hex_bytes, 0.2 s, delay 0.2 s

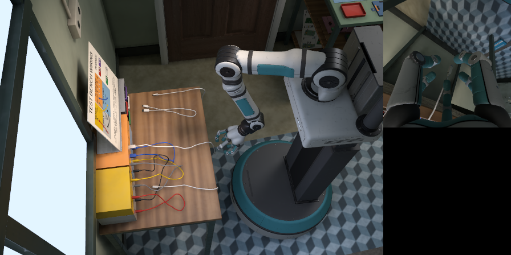R 150 1680 862, -54 84 -6, -15 -17 -98, 54, tips 0 -34 147, 34 -11 147, 21 29 147, -21 28 147, -33 -11 147. Base. Camera 2360, 0 87 50, 100 0 0

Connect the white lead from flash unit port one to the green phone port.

8298B57A49557D498ABB58007EC80080380180080480E8007F18148007F07F5800800800800
